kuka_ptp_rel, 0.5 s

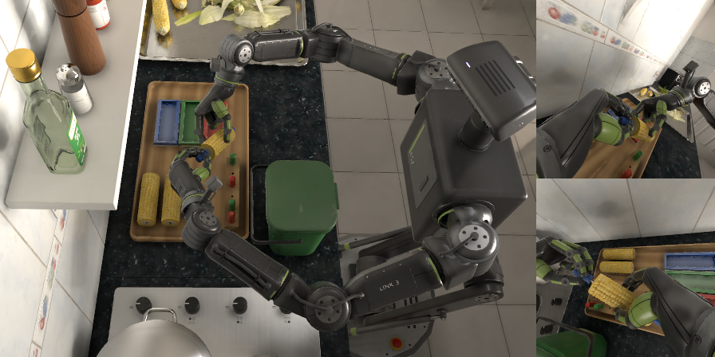R joints 74 37 -56 79 92 -75 62, 574 -105 162, -32 73 -60, 88 0 -47, 38, tips 19 26 124, 24 79 125, 5 79 125, -10 43 56, -22 42 51. L joints 75 23 -62 60 127 -52 6, 606 -22 209, -37 -82 -42, -88 47 -13, 6, tips 17 -39 122, 22 -57 123, 6 -63 125, -10 -40 61, -21 -39 56. Torso joints 435. Base. Camera 520 642 1227, -6 -51 -86, -100 -1 7

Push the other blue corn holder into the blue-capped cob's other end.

R: GRIP(23.4)
L: PTP_REL {A1 -1.89, A2 -1.55, A3 -0.22, A4 0.52, A5 -0.58, A6 1.35, A7 0.00}
L: GRIP(0.0)
L: SET_thumb({thumb_x -1.1, thumb_y 1.7, thumb_z 1.6})
L: SET_index({index_x -0.1, index_y -0.2, index_z 1.2})
L: SET_middle({middle_x 0.5, middle_y 0.7, middle_z -0.2})
L: SET_ring({ring_x 0.1, ring_y -1.1, ring_z -2.9})
L: SET_little({little_x -1.1, little_y -1.0, little_z -3.0})
